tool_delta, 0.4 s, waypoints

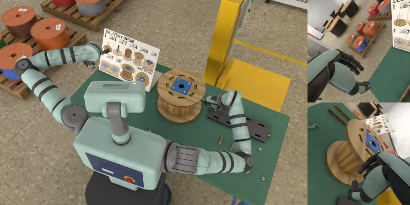R 281 1090 724, 0 100 0, -68 0 73, 11, tips 14 23 91, 14 56 92, 5 36 63. L -350 941 902, 0 100 0, 72 0 -69, 27, tips 13 -20 104, 18 -59 105, 3 -59 105. Base. Camera 1289, -1 82 57, 100 1 0

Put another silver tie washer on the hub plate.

R533379568501500483500t500500500i500500500m500500500 L500500500500500500501t500500500m500501500 B500500500
